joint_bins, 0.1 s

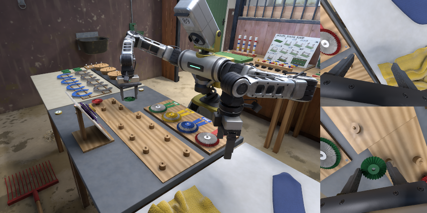R joints 120 42 -119 108 -71 76 -12, 424 -181 83, 0 0 -100, 94 -35 0, 63. L joints 120 75 -109 95 -82 99 -21, 411 430 131, 1 0 -100, 65 76 1, 95. Torso joints 311. Base. Camera 893 721 537, -54 -71 -45, -80 60 0

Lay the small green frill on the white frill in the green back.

130 122 131 142 129 124 147 142 128 128 128 128 128 128 128 220 128 128 128 128
